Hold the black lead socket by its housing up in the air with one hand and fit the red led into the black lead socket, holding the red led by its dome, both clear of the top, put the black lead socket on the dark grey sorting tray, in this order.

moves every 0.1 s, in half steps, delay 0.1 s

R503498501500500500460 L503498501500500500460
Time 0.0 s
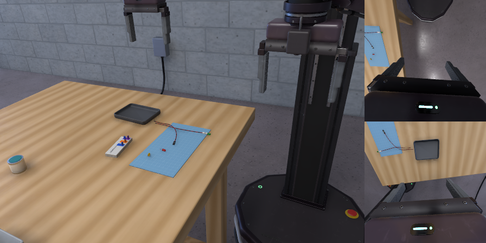C530 R472551457500600500413500549110e488434513 L548560371500600500587500451110e624536410

R504502494500500500460 L500500500498502501460
R507508485500498500460 L496502500495508504460
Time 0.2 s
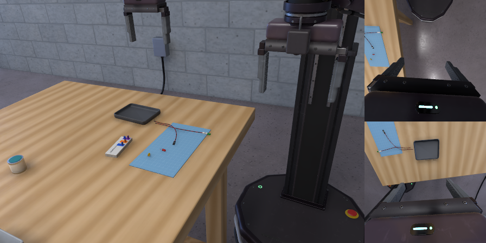C530 R472551457500600500413500549110e488434513 L548560371500600500587500451110e624536410

R510518471500494500460 L487506499492516507500
R515530450500490500460 L478508498489522510460
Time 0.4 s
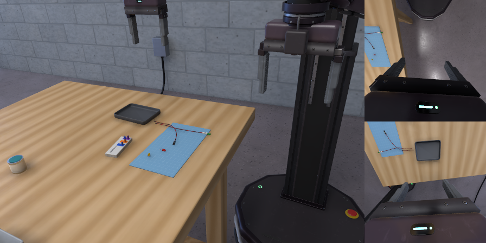C530 R473552455500600500412500548090e486437513 L547560371499600498586500449105e624536410

R518534444501490502460 L476510498487524511460
R514528452501494502460 L478508499488522509460
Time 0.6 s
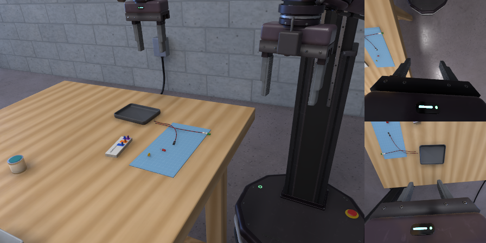C530 R474556448500600500410500544054e482445511 L544561370494600493580501440069e625536410

R503498503500500500467e499504498 L503498501500500500460
Re507440495 L514494503506490498467
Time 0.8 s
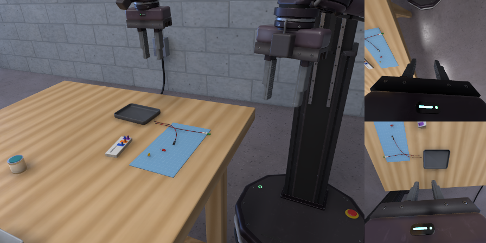C530 R476559443501600500410501543026e479460511 L542562370491599491576500435040e626537410

R502488512
L504500500500500500500
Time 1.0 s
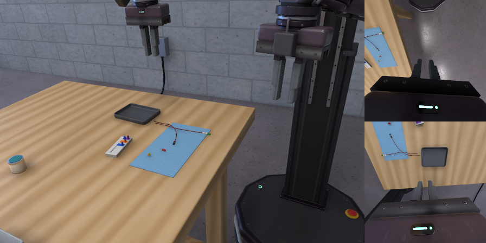C530 R475557446500600501410500543014e480452511 L543562370492599492578501438014e625537410

hold
hold
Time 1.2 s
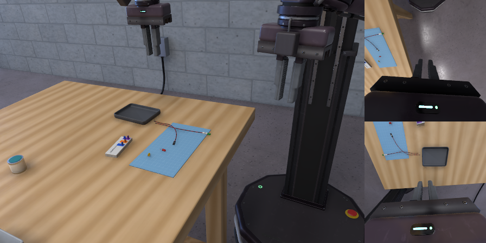C530 R475557446500600500410500543014e480452511 L543562370492599492578501438014e626537410

L500498500498502501500
L496498501497506503500
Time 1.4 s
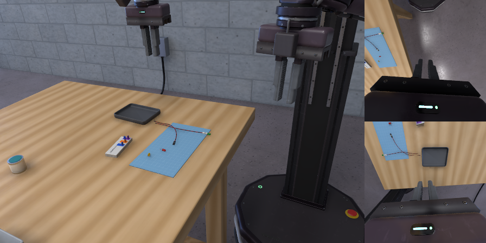C530 R475557446500600501410500543014e480452510 L543562370493599492578501438014e625537410

L487500500492514507500
L476502498487522511500e507500489
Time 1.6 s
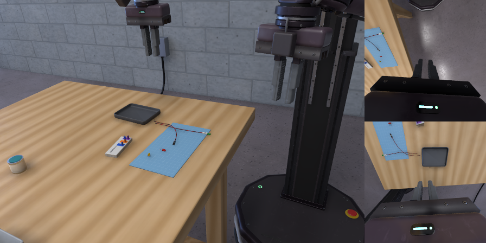C530 R475557446500600500410500543014e480452510 L542562370491599491576501435014e626537410

L465504498480530514500e511500483
L457504499474538516500e515500482
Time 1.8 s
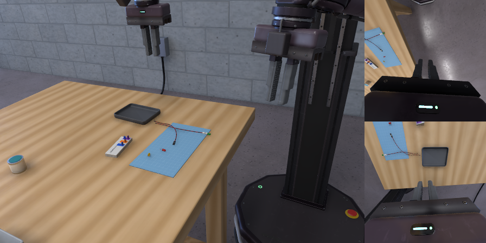C530 R475557446500600500410500543014e480452510 L538562370485598486569500428014e627537409

L449502502468546516500
L448500502459552517500
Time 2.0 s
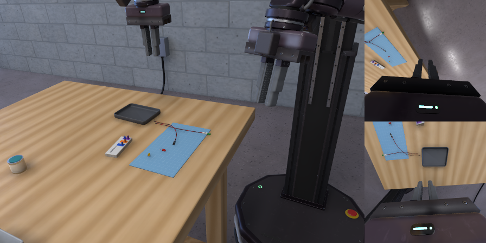C530 R475557446500600500410500543014e480452510 L533563370476595478557495418014e628537407

L447498507453558517500e525498480
L449496512447562518500e524498485
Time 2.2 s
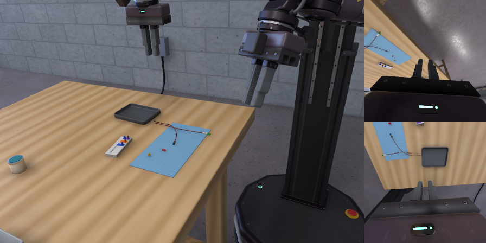C530 R475557446500600500410500543014e480452510 L526563370465589469539484409014e631537404

L455494517439562514500e527498481
L463490522434562512500e530498476
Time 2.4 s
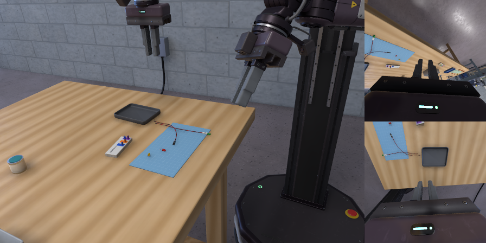C530 R475557446500600500410500543014e480452510 L521563371452579461518466408014e634537403

L474488527429560509500e532496477
L487486533426556506500e532494477
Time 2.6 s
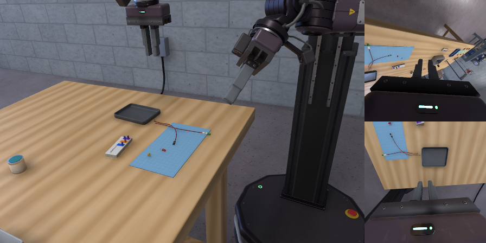C530 R475557446500600500410500543014e480452510 L517562374439566455499443418014e638536400

L497486537425550504500e532494477
L509484541425544504500e531494480
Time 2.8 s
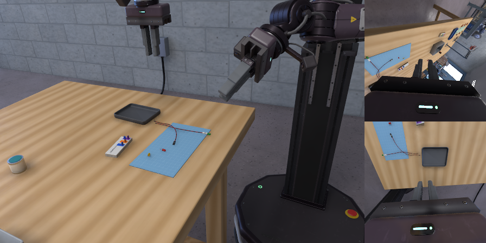C530 R475557446500600500410500543014e480452510 L515560378428551452485422439014e642536397

L518484542427538504500e529492481
L524484542431532504500e527490481
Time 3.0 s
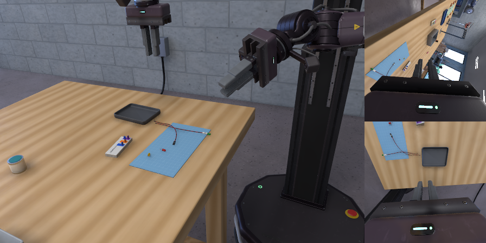C530 R475557446500600501410500543014e480452510 L516559381422540452479411460014e645535395

L530484540436526505500e524490485
L532486535442522504500e523492487
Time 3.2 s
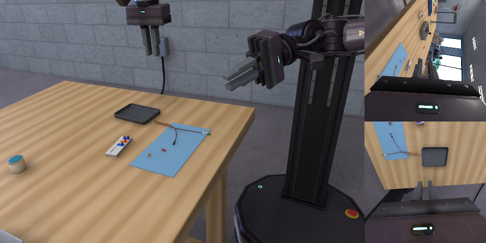C530 R475557446500600500410500543014e480452510 L519557387414523454477403495014e649534393

L531488531452516503500e519494489
L529490526461512504500
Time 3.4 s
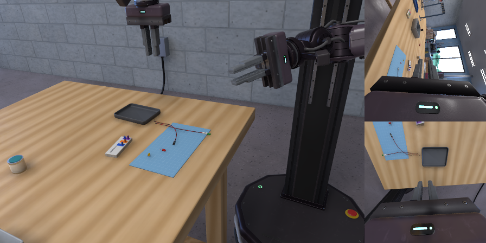C530 R475557446500600500410500543014e480452510 L523556391410512457479404517014e652533391

L522492520471508502500
L515496512484504502500
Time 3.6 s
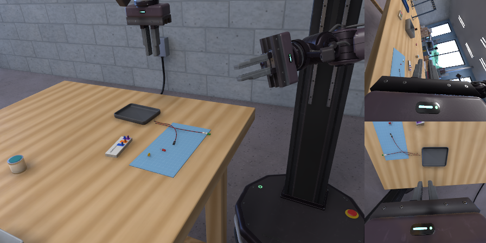C530 R475557446500600500410500543014e480452510 L525555393409507459480406528014e654532390

L508498505
L503498503498500501500
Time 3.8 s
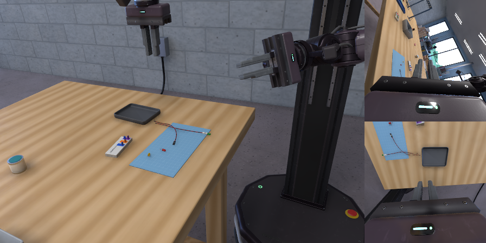C530 R475557446500600500410500543014e480452510 L526555394408503460481408535014e654532390

L503498501
hold
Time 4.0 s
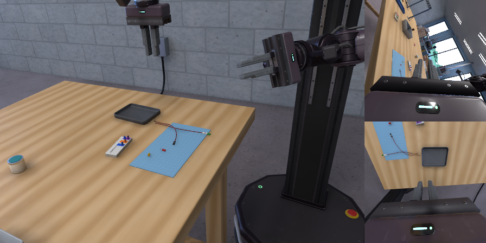C530 R475557446500600500410500543014e480452510 L527555395408503460482409536014e654532390

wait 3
L504498500
hold
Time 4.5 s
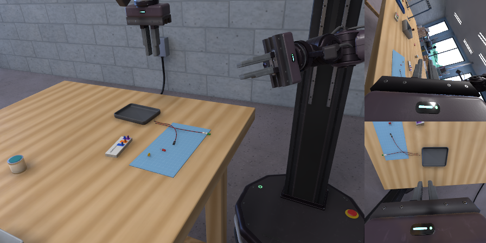C530 R475557446500600500410500543014e480452510 L527555394408503460481409536014e654532390

hold
hold
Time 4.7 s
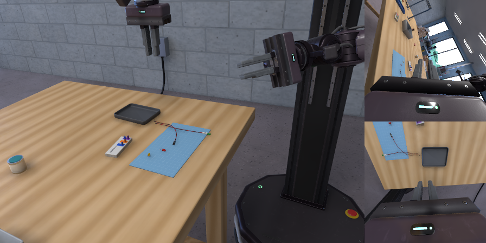C530 R475557446500600500410500543014e480452510 L527555394408503460481409536014e655532390

L503498501
R503502501500502500500
R502508499497504499500e499520503
R503516497496506495500e499528509
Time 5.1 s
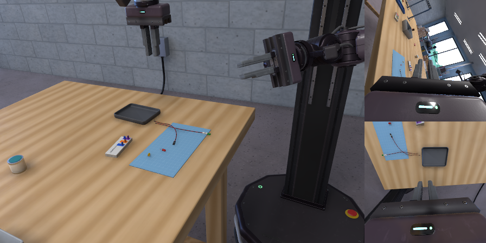C530 R475557446500600500410500543014e480452510 L527555394408503460481409536014e655532390

R506522493495508493500e498536505 L503498501
R507528491495510491500e498542505
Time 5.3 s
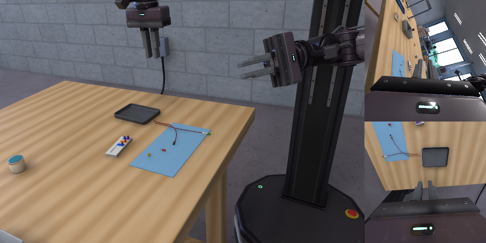C530 R475560446502600499411502546014e480455511 L527554394408503460481409536014e655532390

R512536485495510491500e496550501
R518542479494508489500e497558497
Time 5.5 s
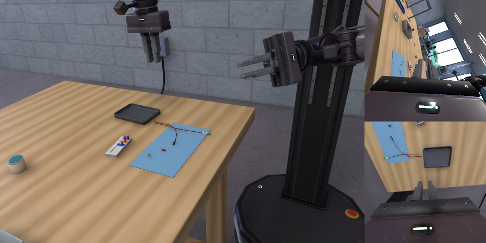C530 R475563445506600497413506549014e480459512 L527554395408503460481409536014e655532390

R524548474494506489500e495564491
R529550464494504489500e496566484
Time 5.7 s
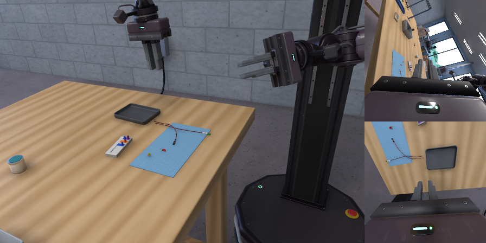C530 R477568442510599495415511552014e479465512 L527554394408503460481409536014e655532390

R536552448493500488500e492566467
R542554446496496489500e492564454
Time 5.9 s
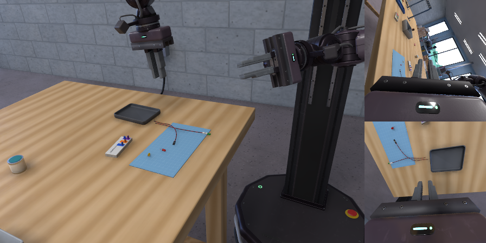C530 R480573439514599492417516553014e479472510 L527554395408503460481409536014e655532390

R542548442497494492500e491554448
R544546441498490494500e492550437
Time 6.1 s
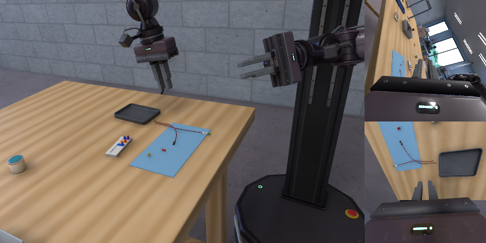C530 R483578434518598491417520552014e478479505 L527554395408503460481409536014e655532390

R538538437499486498500e493540428
R535532438500484500500e494532419
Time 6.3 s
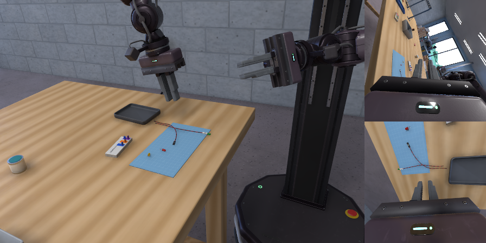C530 R489585426521597491415523548014e477485498 L527554394408503460481409536014e655532390

R526526439501482504500e495522419
R517520442502480510500e495508419
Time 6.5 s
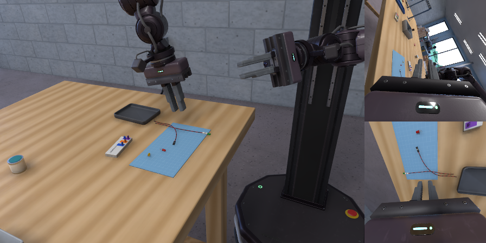C530 R492589418522597493413523543014e476488490 L527554394408503460481409536014e655532390

R505512445502480512500e498498420
R496506450503482514500e501492421
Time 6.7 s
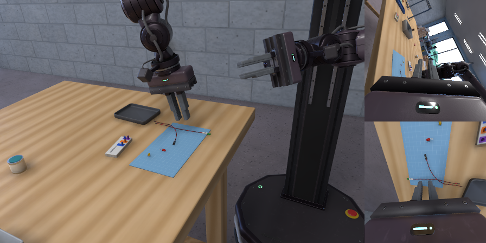C530 R494592412520598495409520536014e476489481 L527554394408503460481409536014e655532390

R490502455502482516500e502488431
R483496459502484516500e503484439
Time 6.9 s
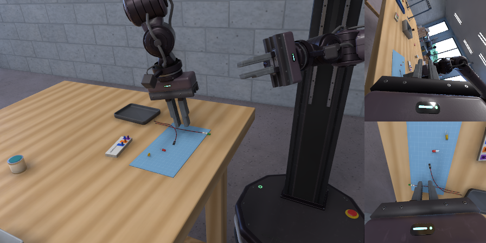C530 R494593407516599497406517531014e476489472 L527554394408503460481409536014e655532390

R481492466501488515500e504482447
R481492473501490515500e506484457
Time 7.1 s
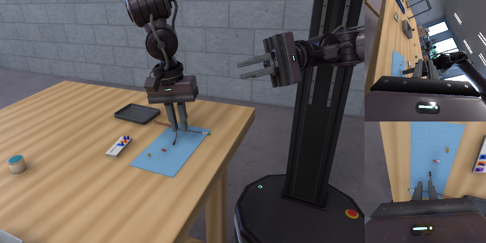C530 R491593401509600499403509523014e476487466 L527554394408503460481409536014e655532390

R483492478500492513500e506488464
R491492486501494508500e504490475
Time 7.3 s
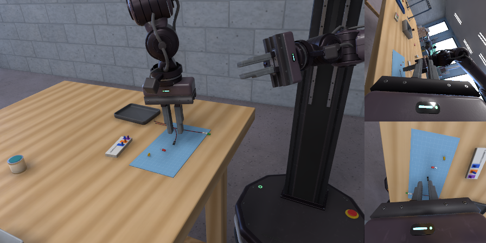C530 R489592398504600500402504519014e476485461 L527554394408503460481409536014e655532390

R495494493
hold
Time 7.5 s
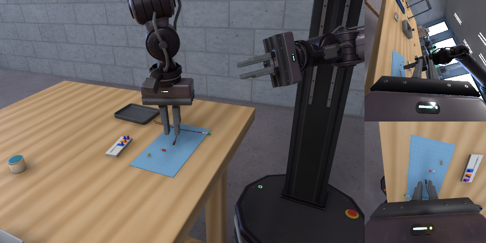C530 R487591396500600500401500517014e477483459 L527554394408503460481409536014e655532390

hold
hold
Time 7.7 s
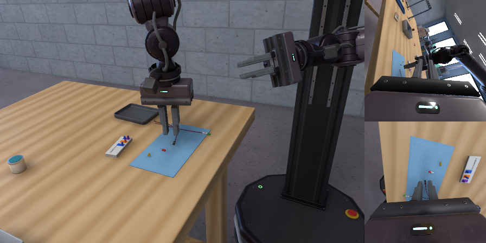C530 R487591396500600500401500517014e477483458 L527554394408503460481409536014e655532390

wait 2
R505498502
hold
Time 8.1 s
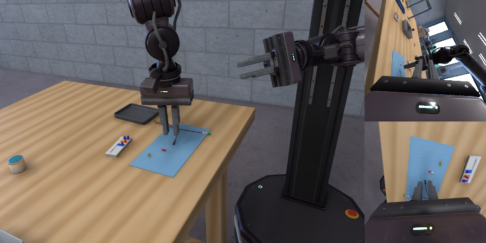C530 R487591396500600500401500517014e477483458 L527554394408503460481409536014e655532390

hold
R503496501
hold
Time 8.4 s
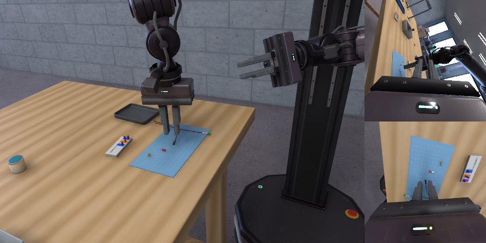C530 R487591396500600500401500517014e477483458 L527554394408503460481409536014e655532390

R503498501
R503504501
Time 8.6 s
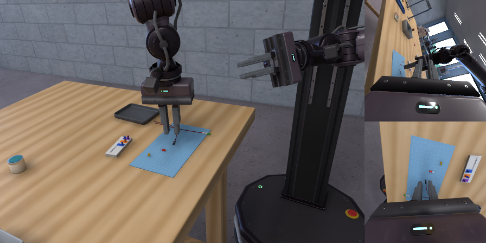C530 R487591396500600500401500517014e477483458 L527554394408503460481409536014e655532390

R503512501
R503522501
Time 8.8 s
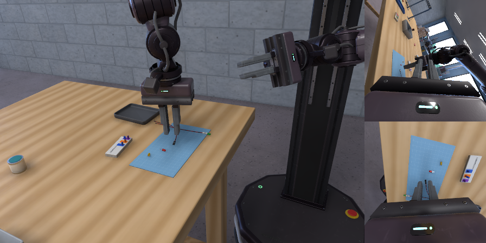C530 R487591396500600500401500517014e477484458 L527554394408503460481409536014e655532390

R502530499
R502528499
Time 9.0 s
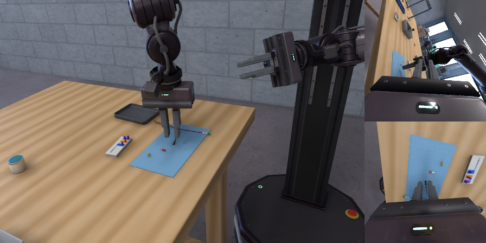C530 R487593396500600500401500517014e477485458 L527554394408503460481409536014e655532390

R503522501
R503514501
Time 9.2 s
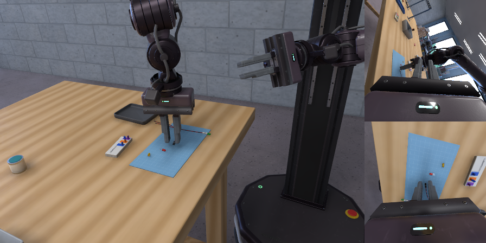C530 R487597396500600500401500517014e478487457 L527554394408503460481409536014e655532390

R503508503
R503504501
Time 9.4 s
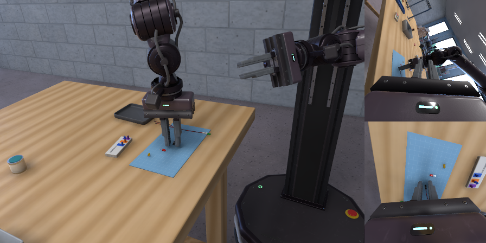C530 R487599396500600500401500517014e479488456 L527554394408503460481409536014e655532390

hold
hold
